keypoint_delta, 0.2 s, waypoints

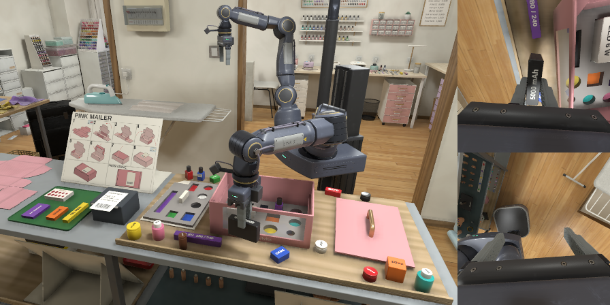R -20 222 1673, 0 100 0, -28 0 96, 110. L 44 528 743, 0 100 0, 47 0 88, 23. Base. Camera 655, 0 40 92, 100 0 0

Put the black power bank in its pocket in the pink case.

R500500500500500500500500500 L503448514490499480513500520 B500500500
